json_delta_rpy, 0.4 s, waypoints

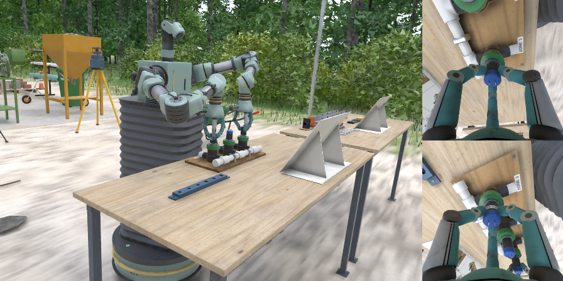R 376 -174 136, 0 2 -100, -39 92 2, 24, tips 0 -22 145, 17 8 145, -17 10 145. L 446 74 138, 4 3 -100, -100 1 -4, 25, tips 0 20 146, 18 -10 146, -19 -11 146. Base. Camera 922 -1572 484, -36 90 -24, 92 38 6

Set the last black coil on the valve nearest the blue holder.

{"right": {"position": {"x": 0.6, "y": -0.1, "z": 1.6}, "rotation": {"roll": -1.1, "pitch": 0.0, "yaw": 14.5}, "grip": 0.25, "thumb": {"thumb_x": 0.0, "thumb_y": -5.6, "thumb_z": 0.2}, "index": {"index_x": 5.8, "index_y": 4.0, "index_z": 0.6}, "middle": {"middle_x": -5.5, "middle_y": 3.3, "middle_z": 0.5}}, "left": {"position": {"x": 0.9, "y": 0.7, "z": 0.9}, "rotation": {"roll": -1.9, "pitch": 2.0, "yaw": 14.9}, "grip": 0.25, "thumb": {"thumb_x": 0.0, "thumb_y": 6.4, "thumb_z": 0.2}, "index": {"index_x": 5.6, "index_y": -3.0, "index_z": 0.2}, "middle": {"middle_x": -5.4, "middle_y": -2.4, "middle_z": 0.0}}}
